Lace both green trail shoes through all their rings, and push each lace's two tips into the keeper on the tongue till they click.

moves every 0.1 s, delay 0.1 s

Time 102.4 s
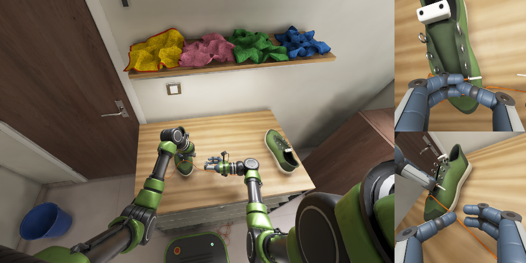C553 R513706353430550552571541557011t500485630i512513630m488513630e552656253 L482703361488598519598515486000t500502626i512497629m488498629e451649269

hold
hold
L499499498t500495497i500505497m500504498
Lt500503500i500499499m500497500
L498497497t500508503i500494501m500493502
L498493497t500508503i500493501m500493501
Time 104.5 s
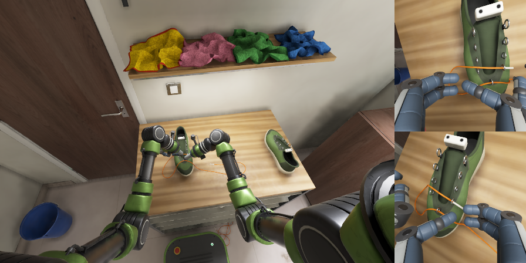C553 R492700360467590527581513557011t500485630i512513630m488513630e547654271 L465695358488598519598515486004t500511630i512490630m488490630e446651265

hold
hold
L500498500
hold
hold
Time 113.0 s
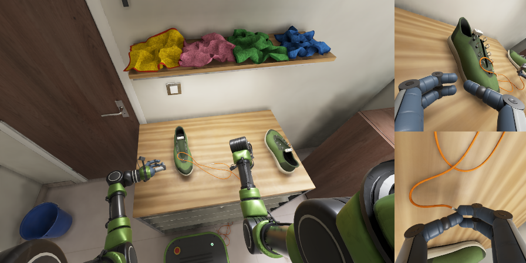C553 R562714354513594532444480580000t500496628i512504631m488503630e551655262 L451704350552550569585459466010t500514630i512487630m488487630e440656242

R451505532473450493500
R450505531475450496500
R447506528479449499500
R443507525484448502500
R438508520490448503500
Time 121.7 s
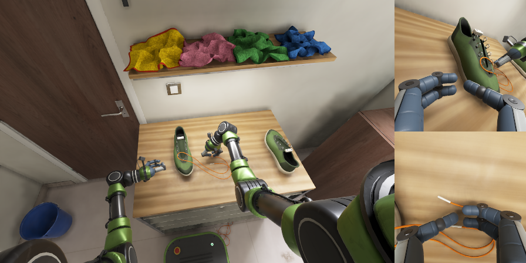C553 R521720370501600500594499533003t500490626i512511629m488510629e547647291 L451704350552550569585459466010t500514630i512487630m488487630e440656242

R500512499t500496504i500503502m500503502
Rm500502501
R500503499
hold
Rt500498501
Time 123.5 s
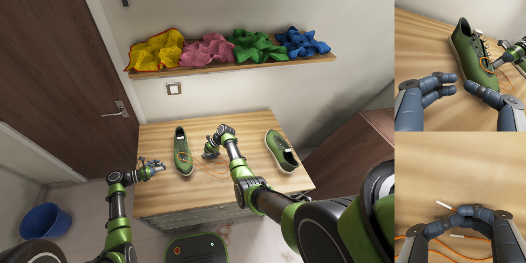C553 R520725370501600500594499534000t500498626i512504629m488503629e547646293 L451704350552550569585459466010t500514630i512487630m488487630e440656242

hold
Ri500492495
Rt500509494m500492495
R500497499
R500493499
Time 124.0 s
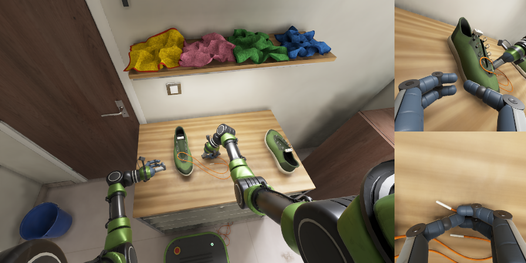C553 R520725370501600500594499534000t500498626i512503629m488502629e547646293 L451704350552550569585459466010t500514630i512487630m488487630e440656242

R500486499500499501500
R500478499501499502500
R500466499502498504500
R499452497502498506500
R497440497503496508500
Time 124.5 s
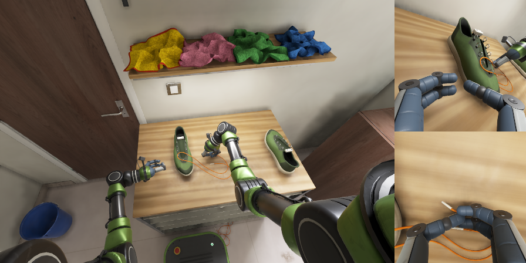C553 R520719370499600501594501535000t500499626i512503629m488502629e547647291 L451704350552550569585459466010t500514630i512487630m488487630e440656242

R494431496504496509500
R485433495506494512500i500492496
R470441492507492515500
R454457491509491518500
R442475490509491519500t500502499i500497499m500497499
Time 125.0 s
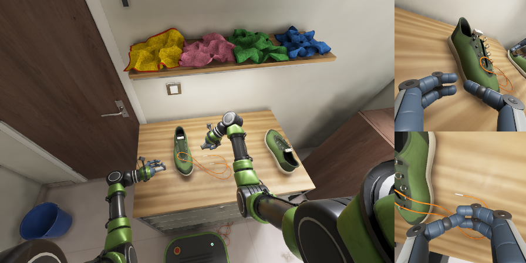C553 R515694369484598507590511542000t500499626i512503629m488502629e548649286 L451704350552550569585459466010t500514630i512487630m488487630e440656242

R439491491508492517500
R443500494506494512500
R452506497504497508500t500502499i500498499m500498499
R461508499t500500501i500499500m500499500
R472507500t500498501i500501500m500501500
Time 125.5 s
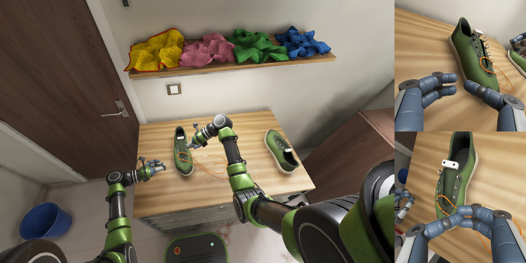C553 R492689366464592515582523552000t500497628i512503630m488503630e545650283 L451704350552550569585459466010t500514630i512487630m488487630e440656242

R484504500i500501500m500501500
hold
hold
Rt500501500i500499500m500499500
Ri500499499m500499499
hold
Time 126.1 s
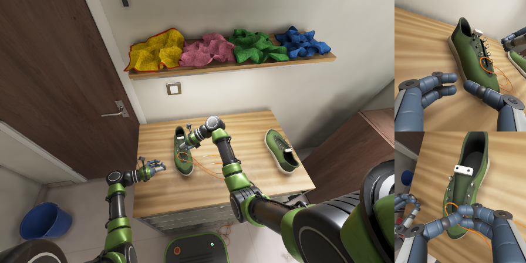C553 R485691367462591515581525553000t500496629i512504630m488504630e543649284 L451704350552550569585459466010t500514630i512487630m488487630e440656242

hold
Rm500499500
Ri500499500
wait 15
R499503498501504498500
R497507497502508496500
R496510496502511495500
R496511497503513494500
R496513496503514494500
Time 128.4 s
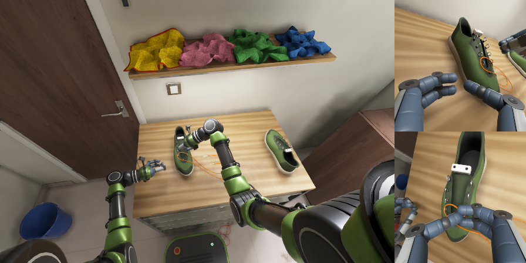C553 R484693366468593520586520546000t500496629i512504631m488504631e543650281 L451704350552550569585459466010t500514630i512487630m488487630e440656242

R496512497503514495500
R496513496504514495500
R496512497504514495500
R496513496505514495500
R495513496505514496500
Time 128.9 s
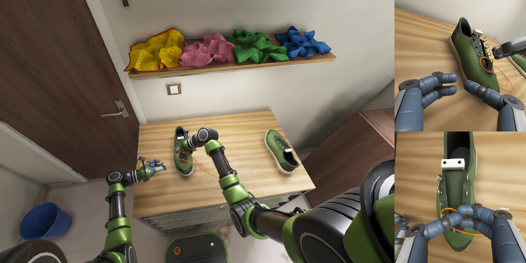C553 R483699366480594529595512529000t500496629i512504631m488504631e543652275 L451704350552550569585459466010t500514630i512487630m488487630e440656242

R495513496505513496500
R496512496505513497500
R495513496504510497500
R495514497503507498500
R497513498
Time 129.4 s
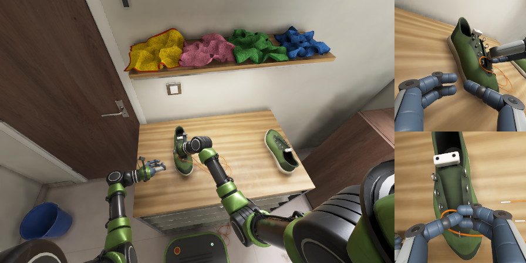C553 R481702365491592538599505512000t500496629i512504630m488503629e543654270 L451704351552550570585459466010t500514630i512487630m488487630e440656243

hold
Rt500504498i500497498m500498499
R500504502t500509495i500494496m500494497
Rt500512491i500490494m500491495
hold
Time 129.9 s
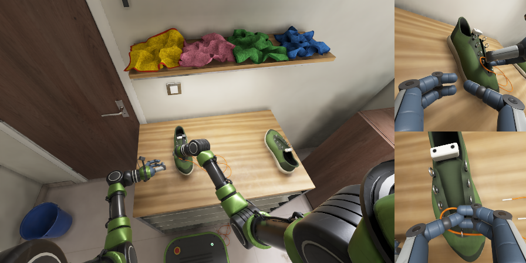C553 R480704365493592539599504510000t500498628i512503630m488503629e543654269 L451704351552550569585459466010t500514630i512487630m488487630e439656243

Ri500491495
hold
Rt500509494
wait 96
R499495502t500508494i500493496m500493497
R500486502t500501498i500499498m500499499
R507477503498498500500t500491501i500507500m500507501
R518473503496496498500t500486502i500512501m500512501
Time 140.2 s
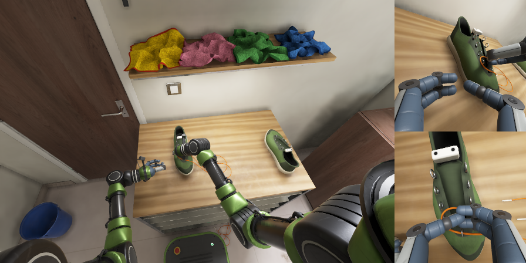C553 R480702365492592539599504510000t500498627i512503629m488503629e543654268 L451704350552550569585458466010t500514630i512487630m488487630e440656242

R539480505492491495500t500488503m500511502
R560492509489486493500
R574509513485481491500
R580523514482477490500
R577532513481476491500
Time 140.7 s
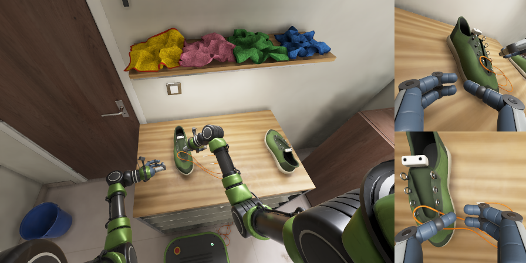C553 R499699368495597525597499526012t500485630i512514630m488514630e544653275 L451704350552550569585459466010t500514630i512487630m488487630e440656242

R570535511481478492500
R556530507484482494500
R542522504488486496500
R526513501
R513506500496496499500
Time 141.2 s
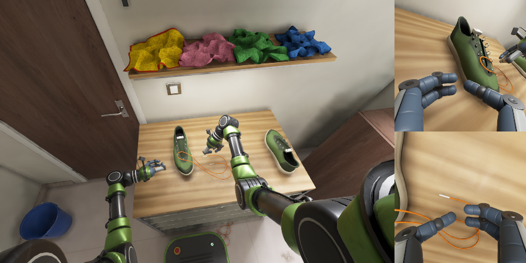C553 R524711371499600502586499551013t500485630i512514630m488514631e548646292 L451704350552550569585459466010t500514630i512487630m488487630e440656241

hold
hold
hold
hold
hold
R495507498501499500500
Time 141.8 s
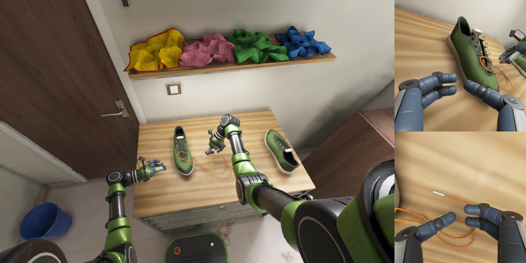C553 R526712371500600500585500553013t500485630i512514630m488514631e548645295 L451704350552550569585459466010t500514630i512487630m488487630e440656242

R490515498501497500500t500503498i500498499m500498499
R485523497500496500500t500502500i500498500m500498500
R484525498500495500500t500504498i500498499m500497499
R487523498t500506497i500495498m500495498
R493519498t500501500i500499500m500499500
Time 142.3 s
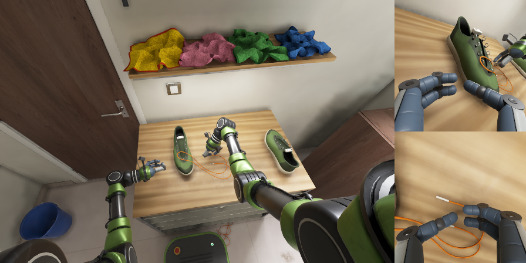C553 R521719371500600500582500557007t500488628i512513630m488512630e547644297 L451704350552550569585459466010t500514630i512487630m488487630e440656242

R497514499t500498502i500500501m500501501
R499512498
R500508499
hold
hold
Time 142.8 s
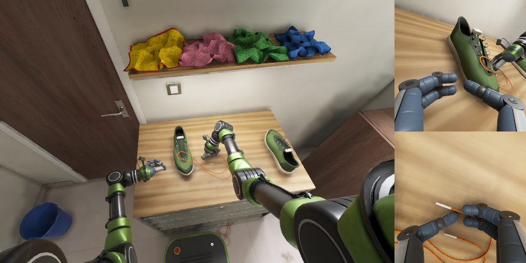C553 R520725371500600500582500558007t500488629i512511630m488512630e545642299 L451704350552550569585459466010t500514630i512487630m488487630e440656242

hold
Rt500499501
hold
Rt500504501i500495500m500495500
hold
Rt500504501i500495500m500495500
Rt500504501i500496500m500495500
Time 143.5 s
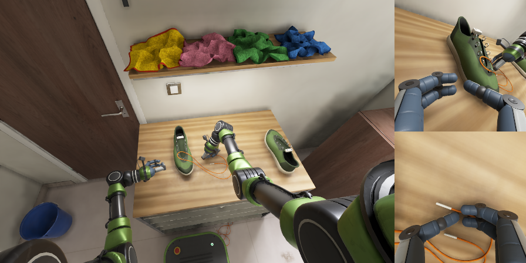C553 R520725371500600500582500558001t500491629i512508630m488509631e546642300 L451704350552550569585459466010t500514630i512487630m488487630e440656242

Rt500502499i500498499m500498499
Rt500507496i500495497m500495497
Rt500511493i500491495m500491495
Rt500511493i500491495m500491495
hold
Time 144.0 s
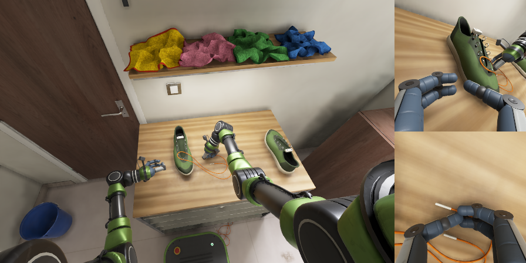C553 R520725371500600500582500558000t500497627i512504629m488504629e545642299 L451704350552550569585459466010t500514630i512487630m488487630e440656242

Ri500492496m500492496
hold
Rt500509494i500491496
hold
hold
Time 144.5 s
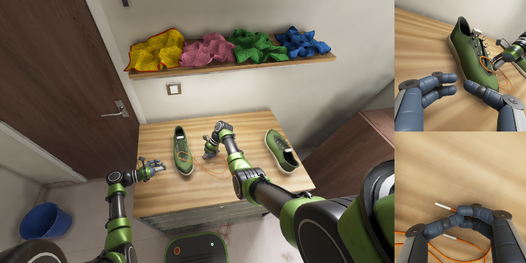C553 R520725371500600500582500558000t500497627i512503629m488502629e546642299 L451704350552550569585459466010t500514630i512487630m488487630e440656242

R500497499
R500492499i500491495
R500486498
R500478498501500501500t500510493
R499466498501500503500m500492495
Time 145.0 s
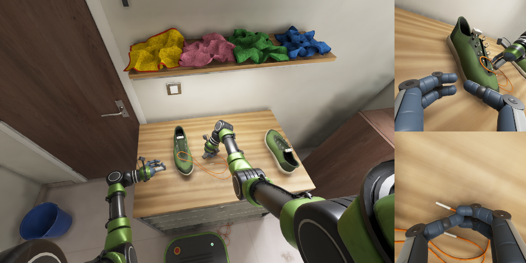C553 R520723371500600500582500558000t500497627i512502629m488502629e546642299 L451704350552550569585459466010t500514630i512487630m488487630e440656242

R499452498502501506500
R497440498503501508500
R495432497503501510500
R485433496504501513500
R470441494505502517500
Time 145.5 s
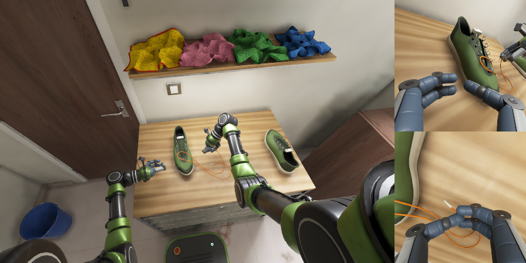C553 R519704371492600504582504557000t500497627i512502629m488502629e547646293 L451704350552550569585459466010t500514630i512487630m488487630e440656242

R455456491506502519500
R442474489506502521500
R439490490506502518500
R443501493504501514500
R452506496
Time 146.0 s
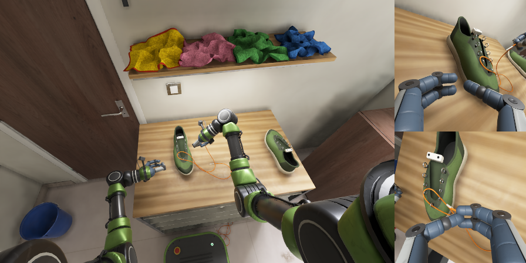C553 R501688368469594512581520556000t500497627i512502629m488502629e546649286 L451704350552550569585459466010t500514630i512487630m488487630e440656242

R461508499
R472507500
R484504500
hold
hold
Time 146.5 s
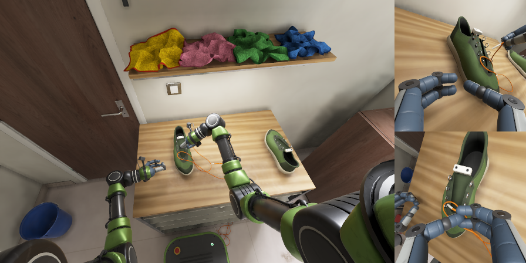C553 R485691368463592514579524556000t500497627i512502629m488502629e543648286 L451704350552550569585459466010t500514630i512487630m488487630e440656242

R500500498
hold
hold
hold
hold
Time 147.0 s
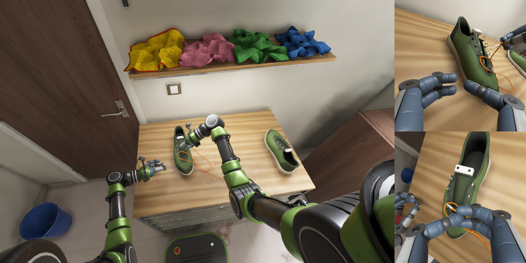C553 R485691368462592514579524556000t500497627i512502629m488502629e542648286 L451704350552550569585459466010t500514630i512487630m488487630e440656242

hold
R498504502
R496510505500499500500
R494513505
R495512503500499500500
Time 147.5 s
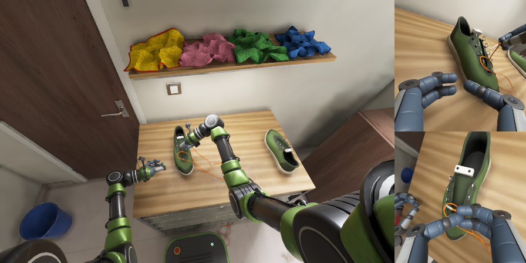C553 R484692369462592514579524556000t500497627i512502629m488502629e542648287 L451704350552550569585459466010t500514630i512487630m488487630e440656242

R496508501
hold
hold
hold
hold
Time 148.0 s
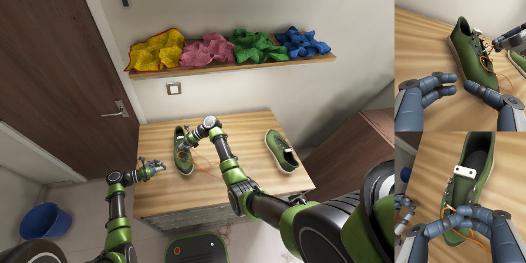C553 R483696369462592513579524557000t500497627i512502629m488502629e541647289 L451704350552550569585459466010t500514630i512487630m488487630e440656242

hold
R499501499
R498503499
R497504499
R496504498
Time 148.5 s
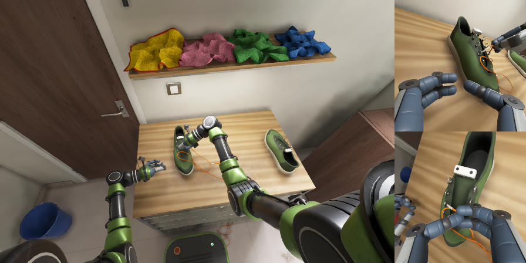C553 R482696369462592513579524557000t500497627i512502629m488502629e541647289 L451704350552550569585459466010t500514630i512487630m488487630e440656242

R495503498
R496503497
R497502498
hold
hold
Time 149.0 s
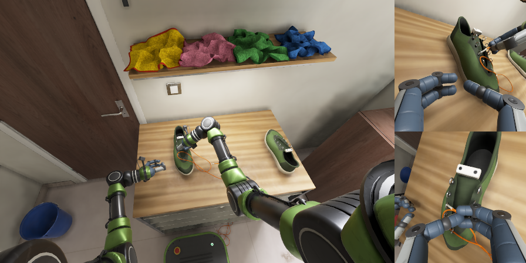C553 R481698369462592513579524557000t500497627i512502629m488502629e541647289 L451704350552550569585459466010t500514630i512487630m488487630e440656242

hold
R499500498501500499500
R498501498501500497500
R498502498501501495500
R498502498501502493500t500507496i500494497m500495497
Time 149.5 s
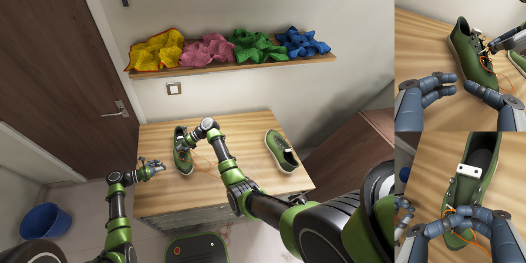C553 R480698369463592514579523557000t500497627i512502629m488502629e540647289 L451704350552550569585459466010t500514630i512487630m488487630e440656242

R499502498501502492500t500507495i500493496m500494497
R499502498501502491500t500509494i500492495m500493496
R499501498501502491500t500510493i500491495m500492495
R498501498501502491500
R498501498501502492500
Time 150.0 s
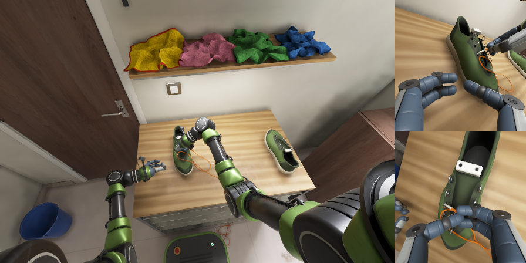C553 R480699369474595516582513555000t500497627i512502630m488502629e539647288 L451704350552550569585459466010t500514630i512487630m488487630e440656242

R498501498501502492500t500507496i500494497m500495497
R498501498502503492500t500503498i500496498m500498498
R498501498502503491500
R497502497502502491500t500504498m500497498
R496501498501502491500
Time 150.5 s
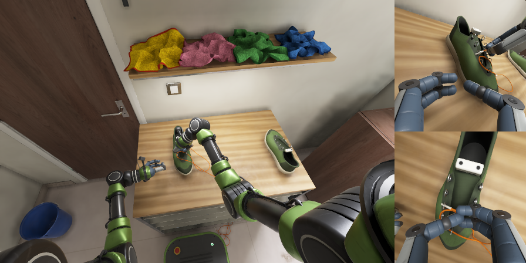C553 R479700368486597519585502552000t500497627i512502630m488503630e536647287 L451704350552550569585459466010t500514630i512487630m488487630e440656242

R496501497501502491500
R495501497501502491500
R495502497502502491500
R495502498502502492500
R497501498
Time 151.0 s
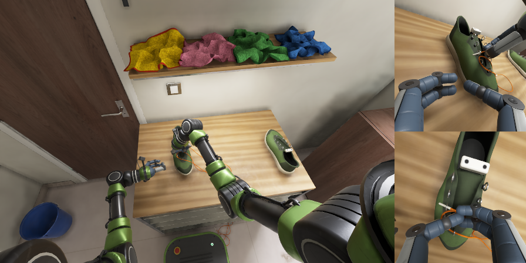C553 R477701368499598520586490550000t500497628i512502630m488503630e533646288 L451704350552550569585459466010t500514630i512487630m488487630e440656242

R499500498501501497500
hold
hold
hold
hold
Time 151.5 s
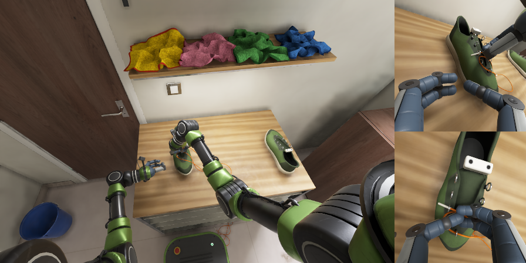C553 R477701367504598522586485548000t500497628i512502630m488503630e532646288 L451704350552550569585459466010t500514630i512487630m488487630e440656242

hold
Rt500503498i500497498m500497498
Rt500498500i500501500m500501500
Rt500494501i500506500m500506500
Rt500493502i500507501m500507501
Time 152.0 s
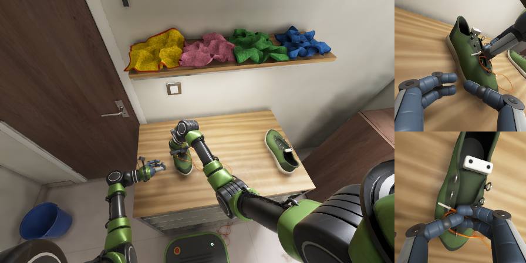C553 R477701367504598522586485548000t500496628i512503630m488503630e532646288 L451704350552550569585459466010t500514630i512487630m488487630e440656242

hold
hold
Ri500501500
Rt500499500
hold
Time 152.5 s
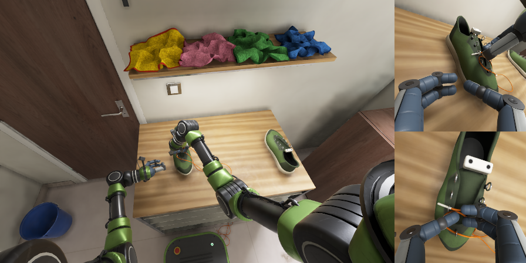C553 R477701367504598522586485548003t500490630i512510631m488510631e532646288 L451704350552550569585459466010t500514630i512487630m488487630e440656242

R500498499
R500496499
R500492499
R501489499 L502498502498502502500
R502487499 L506495508495504506500
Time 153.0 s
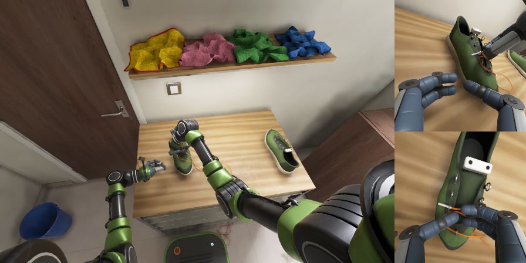C553 R477700367504598522586485548004t500489630i512510631m488510631e531646288 L451704350552550569585459466010t500514630i512487630m488487630e440656242

R508486501 L510491516491509510500
R517486503 L515487524487514514500
R524488504 L519485529484518516500
R526489505 L522484532482521516500
R522492503 L524487529484519514500
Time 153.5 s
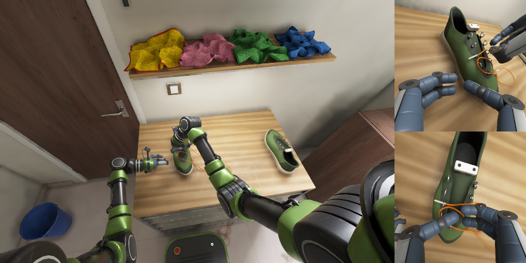C553 R481695368504597522586485548004t500489630i512510631m488510631e533646288 L456701357553565555585465460010t500514630i512487630m488487630e438654252

L526493522488514510500
L523498513
L515500506497504502500
hold
hold
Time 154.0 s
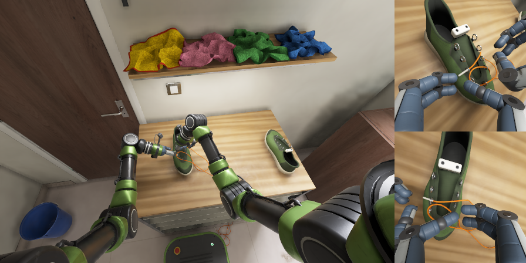C553 R486693369504598522586485548004t500489630i512510631m488510631e535647287 L464699364551579534581469450010t500514630i512487630m488487630e437649269

L501499499
R501499500
R502499500500500501500t500497500i500504500m500503500 L501500500
R508499500502500506500 L503505500500498501500
R516499501505499512500 L506509501500497501500
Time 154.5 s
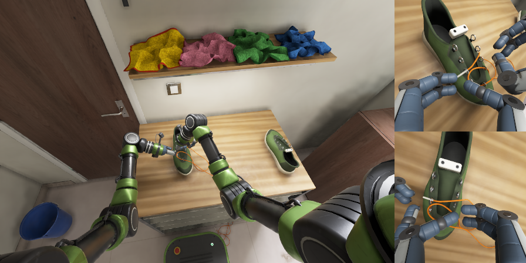C553 R486693369504598522586485548005t500488630i512510631m488511631e535647287 L465699365552579533580469449010t500514630i512487630m488487630e437649270

R528499502509498522500 L507511501500496501500
R538499503512498531500 L507511502500497501500
R544504501515497539500 L506509501
R545510497518498543500 L505507501
R540517493518498543500
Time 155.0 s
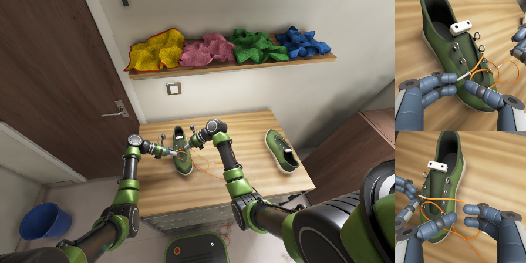C553 R496693370474591532586507550010t500486630i512513631m488513631e546652277 L467703366550579535582470452010t500514630i512487630m488487630e438649270

R534521489517499541500
R526520489515499534500 L500500500
R519516490512500526500 Lt500501500
R511510494508500516500
hold
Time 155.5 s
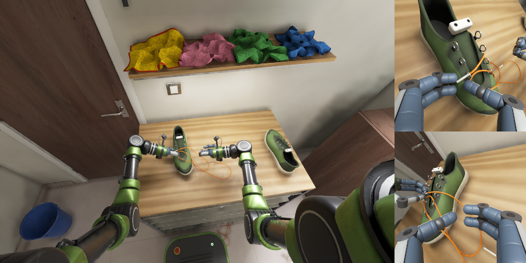C553 R508700367432556547572538558010t500486630i512513631m488513631e553655267 L467705366549580535583470452010t500514629i512487630m488487630e437649271

hold
hold
hold
hold
hold
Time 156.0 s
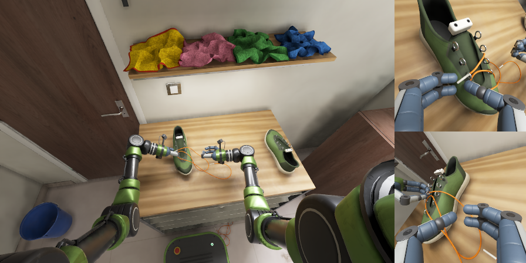C553 R509702367429550549570541559010t500486630i512513631m488513631e554654267 L468705366549580535583470452010t500514629i512487630m488487630e438649271

hold
hold
hold
L500500498t500495500i500505500m500505500
hold
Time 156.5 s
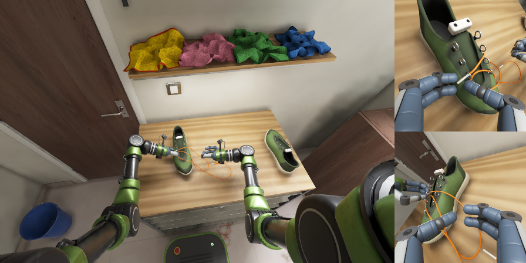C553 R509702367429550549570541559010t500486630i512513631m488513631e554654267 L468705366549580535583470452010t500514629i512487630m488487630e438649271

Lt500495500i500505500m500505500
R500499499 Lt500495500i500505500m500505500
Lt500495500i500505500m500505500
Lt500499500i500501500m500501500
Lt500498499i500502499m500502499
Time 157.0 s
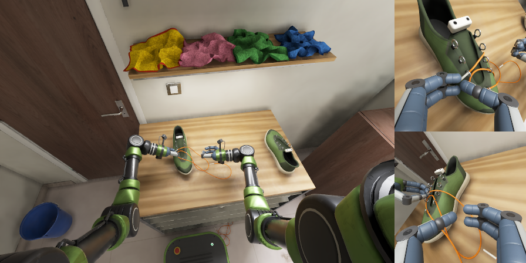C553 R509701367429550549570541559010t500486630i512513631m488513631e554654267 L467705366549580535583470452000t500507629i512494631m488494631e438649271

Lt500497498i500503498m500503498
hold
Lm500502499
Li500502499
hold
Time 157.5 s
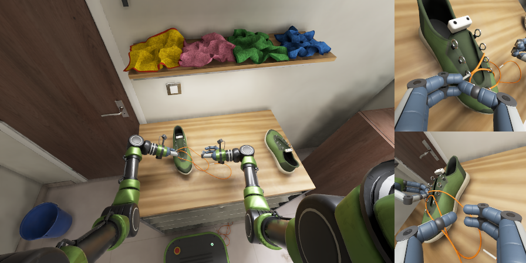C553 R509701367429550549570541559010t500486630i512513631m488513631e554654267 L467705366549580535583470452000t500505628i512495630m488496630e438649271

L496498498
L491497496
L484495493
L478494490
L475493489
